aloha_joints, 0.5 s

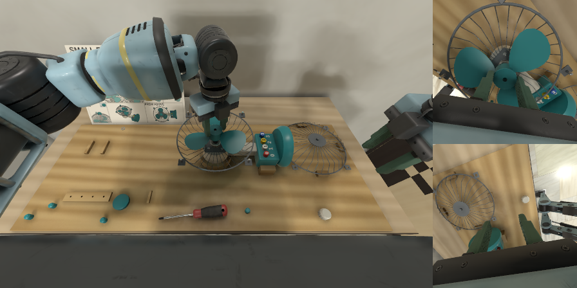R joints 115 78 -68 130 -80 103 -33, 374 -349 228, 1 1 -100, -100 7 -1, 52. L joints 120 13 -86 90 91 -94 -73, 500 4 174, -1 0 -100, 50 -87 -1, 42. Torso joints 366. Base. Head 0 55. Camera 201 0 516, 58 0 -82, 0 -100 0
[2.100, 0.219, -1.502, 1.562, 1.581, -1.645, -1.277, 0.38, 1.999, 1.356, -1.182, 2.265, -1.394, 1.797, -0.578, 0.48, 0.366, 0.000, 0.000, 0.000, 0.001, 0.954]

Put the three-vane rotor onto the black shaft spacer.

[2.086, 0.219, -1.510, 1.563, 1.567, -1.635, -1.277, 0.29, 1.999, 1.356, -1.182, 2.265, -1.395, 1.797, -0.578, 0.48, 0.366, 0.000, 0.000, 0.000, 0.001, 0.954]
